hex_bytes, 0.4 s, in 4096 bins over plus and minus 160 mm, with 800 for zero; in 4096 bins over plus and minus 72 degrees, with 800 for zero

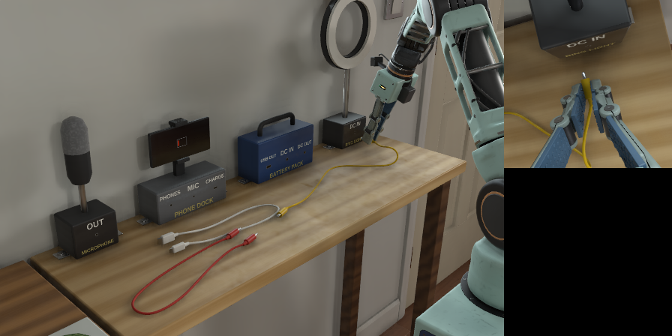R 299 526 1421, -24 94 23, 71 1 70, 11. Base. Camera 575, 0 40 92, 100 1 0

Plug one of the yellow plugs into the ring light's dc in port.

8128028107FF7FE804F52800800800
